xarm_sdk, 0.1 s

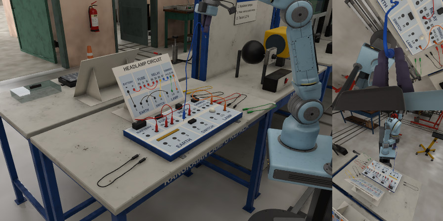R 496 103 474, 14 12 -98, 63 -78 -1, 10. Base. Camera 335 1231 666, 24 -87 -43, -96 -27 0
arm.set_servo_cartesian([496.1, 102.5, 473.9, -179.3, -10.6, 38.9])
arm.set_gripper_position(120)
base.move(0.0, 0.0, 0.0)

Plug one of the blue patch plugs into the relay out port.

arm.set_servo_cartesian([495.9, 102.6, 474.2, -179.3, -10.6, 38.9])
arm.set_gripper_position(0)
base.move(0.0, 0.1, 0.0)
